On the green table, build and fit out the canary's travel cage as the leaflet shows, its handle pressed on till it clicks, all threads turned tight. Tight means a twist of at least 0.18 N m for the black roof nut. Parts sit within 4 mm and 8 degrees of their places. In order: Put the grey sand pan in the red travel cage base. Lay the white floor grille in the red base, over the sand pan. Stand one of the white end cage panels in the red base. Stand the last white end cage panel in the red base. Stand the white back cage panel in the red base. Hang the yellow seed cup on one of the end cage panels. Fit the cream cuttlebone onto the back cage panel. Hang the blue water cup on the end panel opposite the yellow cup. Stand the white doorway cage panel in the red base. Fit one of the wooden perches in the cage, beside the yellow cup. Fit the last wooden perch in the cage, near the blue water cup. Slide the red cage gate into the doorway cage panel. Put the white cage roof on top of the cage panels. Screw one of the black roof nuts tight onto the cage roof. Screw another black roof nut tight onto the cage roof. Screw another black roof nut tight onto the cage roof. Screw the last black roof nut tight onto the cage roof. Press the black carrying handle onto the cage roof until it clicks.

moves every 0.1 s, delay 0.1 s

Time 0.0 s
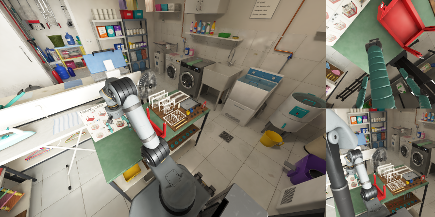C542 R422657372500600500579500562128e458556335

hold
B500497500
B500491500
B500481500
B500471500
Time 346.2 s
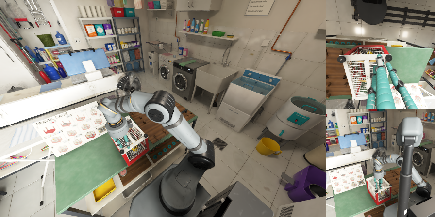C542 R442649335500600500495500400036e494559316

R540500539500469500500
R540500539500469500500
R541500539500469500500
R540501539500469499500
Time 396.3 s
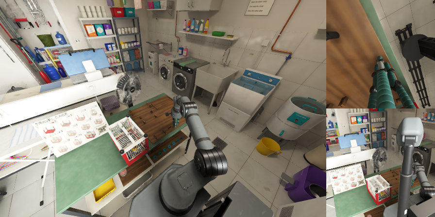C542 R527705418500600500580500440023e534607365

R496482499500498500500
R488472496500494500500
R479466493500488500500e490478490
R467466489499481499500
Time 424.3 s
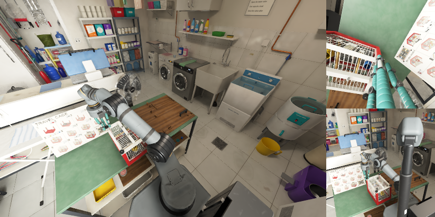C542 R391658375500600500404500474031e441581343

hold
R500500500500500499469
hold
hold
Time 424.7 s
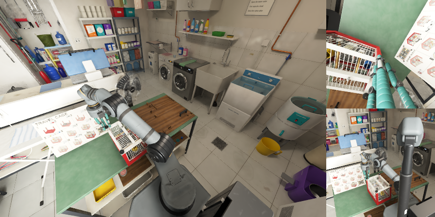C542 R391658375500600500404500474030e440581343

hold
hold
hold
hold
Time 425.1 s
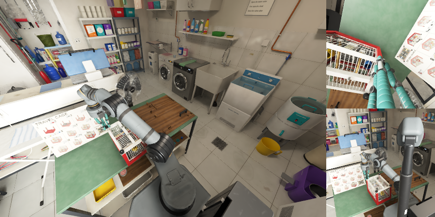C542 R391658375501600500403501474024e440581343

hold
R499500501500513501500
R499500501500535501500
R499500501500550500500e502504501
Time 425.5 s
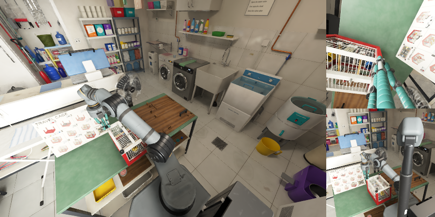C542 R391658375500600500401500488023e440581343

R499500501500555500500
R499500501500556500500
R498500501500556500500
R498500501501556500500
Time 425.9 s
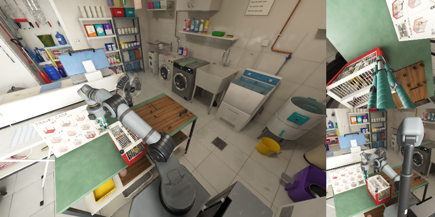C542 R391658375500600500424501565023e440582344

R498500501501556500500e501503500
R498500501501555500500
R498500501501556500500
R498500501501556500500
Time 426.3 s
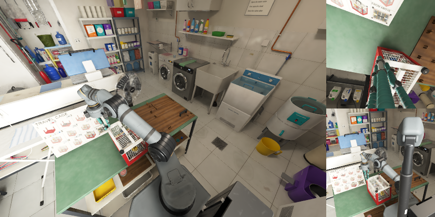C542 R391658375500600500497500600023e440583344

R498500502501556500500e502504500
R498500502501556500500
R498500502501555500500
R498500502501556500500
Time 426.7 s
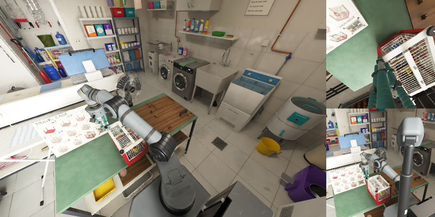C542 R391658375500600499572500569023e440584344

R499500502501556500500e503506501
R499500502501556500500
R499499502501556500500
R499499502501556500500
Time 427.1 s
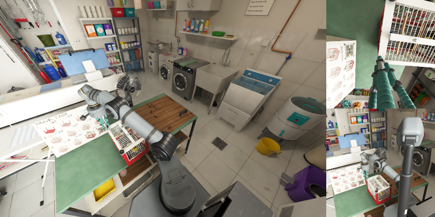C542 R391658375500600499600500492023e441586345

R499499502501555499500
R499499502501556499500e499508500
R499499501501556500500
R499499501501556500500
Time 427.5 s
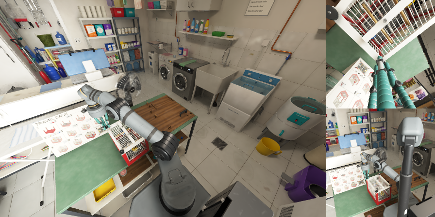C542 R391658375500600500561500421023e441588345

R499499501501556500500
R499499501501555500500e499510501
R499499501501555500500
R499499501501556500500
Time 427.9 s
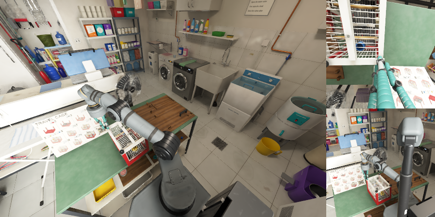C542 R391658375500600500482500402023e441591346

R499499501500556500500
R499499501500543500500
R499499501500521500500
hold
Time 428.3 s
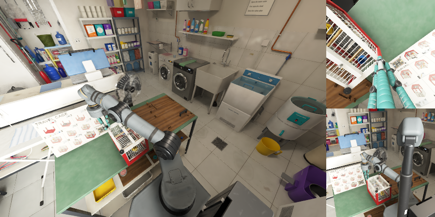C542 R391658375500600500423499436023e441595346

hold
R499499501500499500510
R499499501500499500508
hold
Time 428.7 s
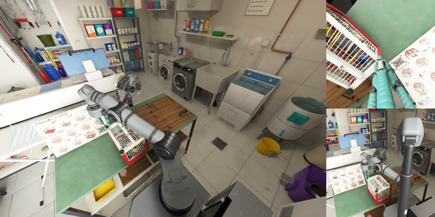C542 R391657375499600500422499437027e441595346

R500500500500500499500
R500500499500497500500
R500500499500478500500e502500499
R501500500500458500500
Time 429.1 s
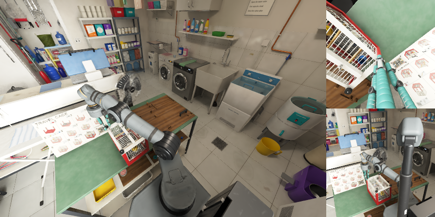C542 R391657375500600500426500433031e441595346

R500500501500449500500
R499500500500448500500
R499500499500448500500
R500500500500448500500
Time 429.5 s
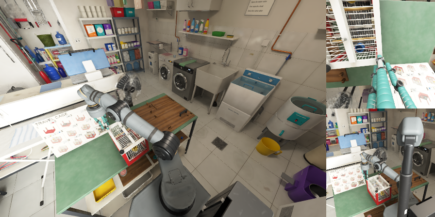C542 R391658375500600500492500400031e441592346

R501500500500448500500
R500499500500448500500e501494498
R500499501500448500500
R500500500500448500500
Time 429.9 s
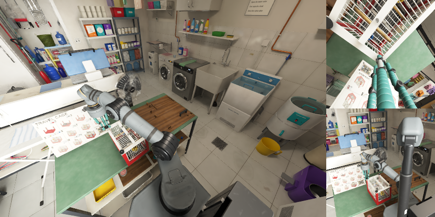C542 R391657375500600500565500424031e441588345

R500500500500448500500
R500500500499448500500e500498500
R500500501499448500500
R500500500500448500500
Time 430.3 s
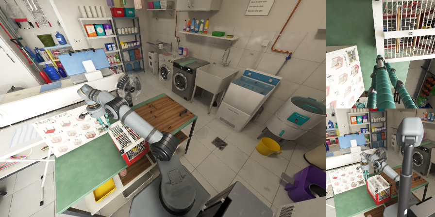C542 R391658375500600500600500492031e441586345

R500500500500448500500
R500500499500448500500
R500500500500448500500
R500500500500448500500e500500500
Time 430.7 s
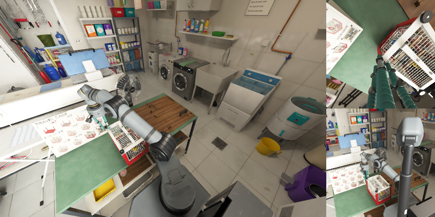C542 R391658375500600500576500565031e441584344

R500500500499448500500
R500500500499447500500
R500500500500447500500
R500500500500448500500
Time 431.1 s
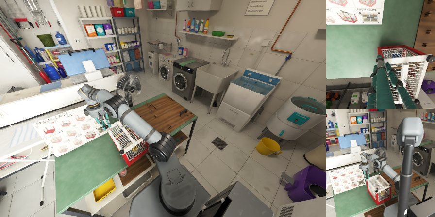C542 R391658375500600500508500600031e441583344

R500500500500448500500
R500500500500448500500
R500500500500448500500
R500500500500452500500e500501500
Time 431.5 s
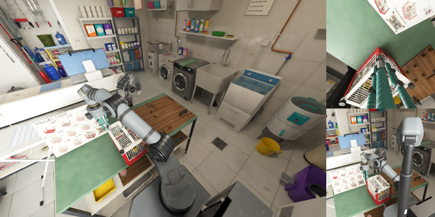C542 R391658375500600500435500576031e440581343

R500500500500470500500
R500500500500489500500
hold
hold
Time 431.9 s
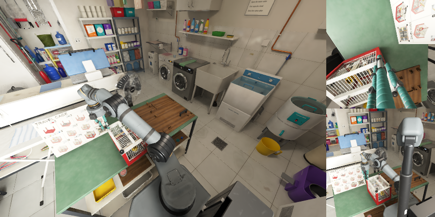C542 R391657375500600500412500547031e440581344

R500500500500501500469
hold
hold
hold
hold
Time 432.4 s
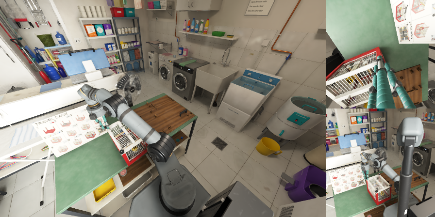C542 R391657375500600499412500548025e440582344

hold
hold
hold
R499499501501503500500
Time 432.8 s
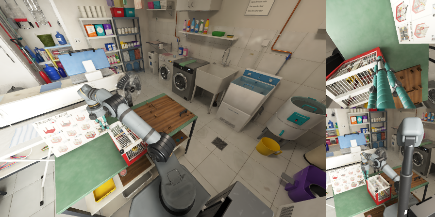C542 R391658375500600499412500548023e440582344

R499499501501521500500
R499499501501541500500
R499499501501551500500
R499499501501553500500e500504501
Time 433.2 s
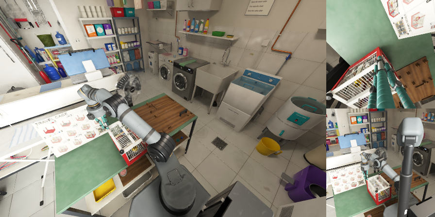C542 R391658375500600499431500572023e440581343

R499499501501553500500
R499499501500552500500
R499499501500553500500
R499499501500553500500
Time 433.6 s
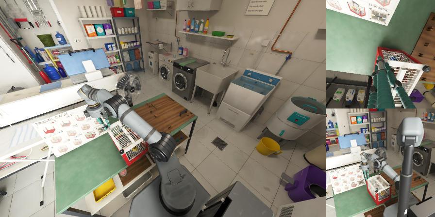C542 R391658375500600500502500600023e441583344

R499499501500553500500e499504502
R499499501500552500500
R499499501500552500500
R499499501500553500500
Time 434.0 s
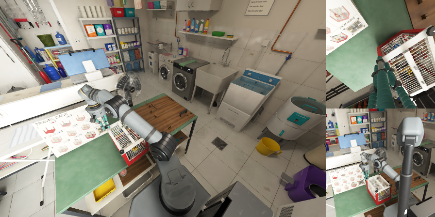C542 R391658375500600500572500569023e441584344

R499499501500553500500e499506502
R498499501500552500500
R498499501500552500500
R498499501500553500500
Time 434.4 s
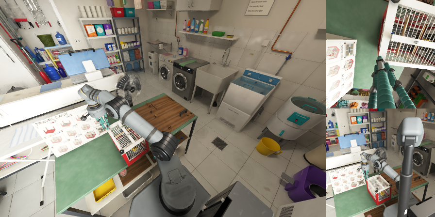C542 R391658375500600500600500498023e441585345

R498499501500553500500
R498499501500553500500e499509502
R498499501500553500500
R498499501501554500500
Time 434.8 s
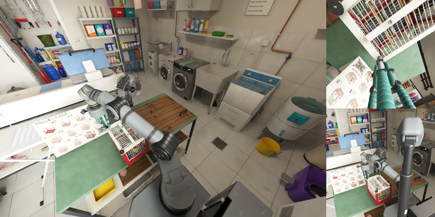C542 R391658375500600500570500428023e441588345

R498499501501554500500
R498499501500555500500
R498499502500555500500
R498499502501556500500e499511501
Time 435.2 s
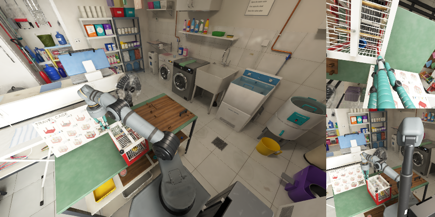C542 R391658375500600500501500400023e441590345

R499499502501557500500
R499499502500554500500
R500499501500535500500
R498499500501515501500
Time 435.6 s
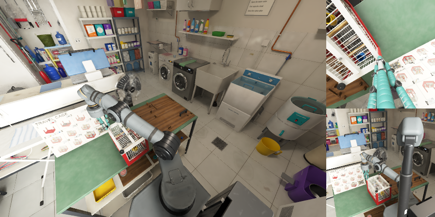C542 R391658375501600499431500427024e440594346

hold
hold
R498499501500502500518
hold
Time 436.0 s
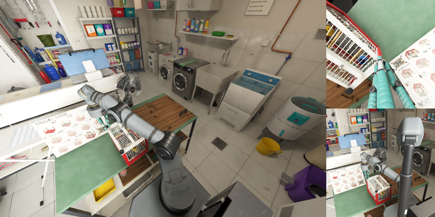C542 R391658375500600500423500436023e441595346

hold
R498499499500500501500
hold
hold
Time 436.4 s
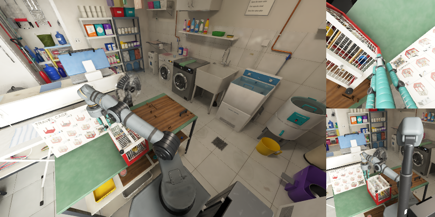C542 R391658375500600500422500437042e441595346

hold
hold
R500492500
R500484500
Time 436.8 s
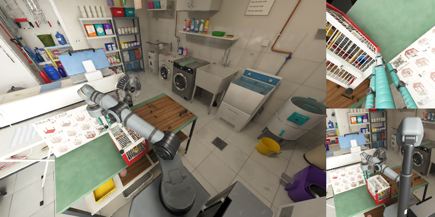C542 R391658375500600500422500437041e441595346

R500480500
R501483500
R500490500
R500498500
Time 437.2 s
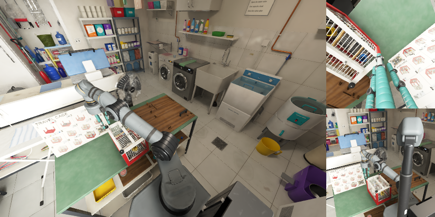C542 R391650375500600500422500437042e440590346

R500501500
hold
hold
B500496500
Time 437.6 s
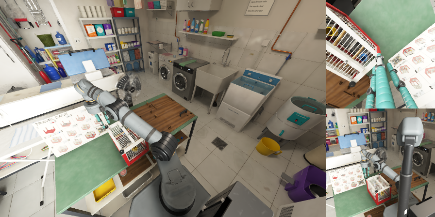C542 R391650375500600500422500437041e440589345

B500485500
B499470500
B499456500
B500447500
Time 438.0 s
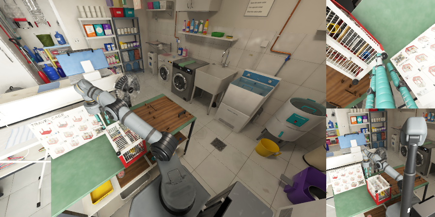C542 R391650375500600500422500437042e439589344

B500443501
B500445501
B499452500
B499471500
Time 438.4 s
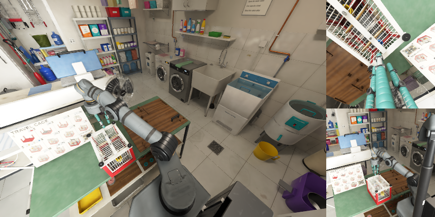C542 R391650375500600500422500437042e437589343

hold
hold
hold
hold
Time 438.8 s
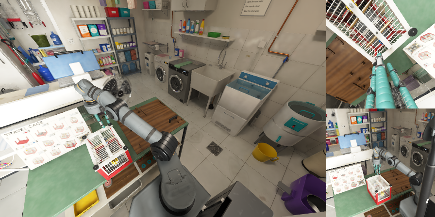C542 R391650375500600500423500437041e441589346

hold
hold
hold
hold
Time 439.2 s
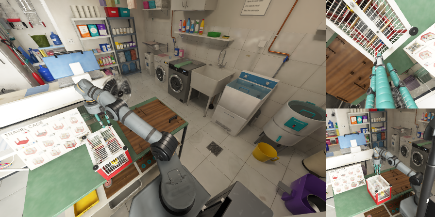C542 R391650375500600500422500437042e440589345

hold
hold
hold
R507499503500499500500
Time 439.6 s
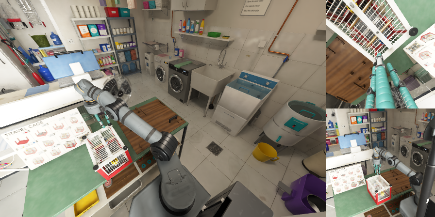C542 R391650375500600500422500437041e440589345

R517498508500498500500
R531498515500497500500
R542500520500496500500
R548504523500495500500
